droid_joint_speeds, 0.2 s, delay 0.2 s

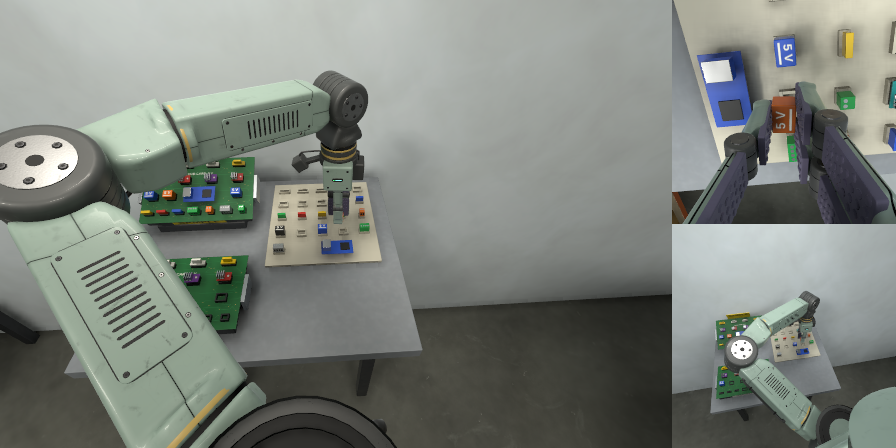R joints -37 110 89 106 71 85 -140, 683 -150 78, 1 0 -100, 95 -31 1, 15. Torso joints 618. Base. Camera 234 -21 529, 67 -18 -72, -26 -96 0

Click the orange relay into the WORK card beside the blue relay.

[-0.60, -0.27, -0.30, 0.30, 0.17, 0.30, 1.95, 1.00, 0.000, 0.000, 0.000, 0.00]
